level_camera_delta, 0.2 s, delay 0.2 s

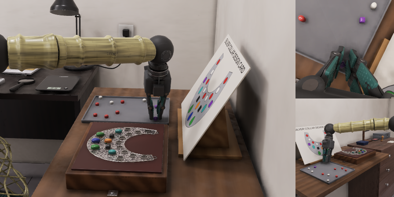R 28 503 1228, -4 96 26, 100 1 9, 15. Base. Camera 1380, 0 35 94, 100 -1 0

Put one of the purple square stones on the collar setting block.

R484448462499523500494
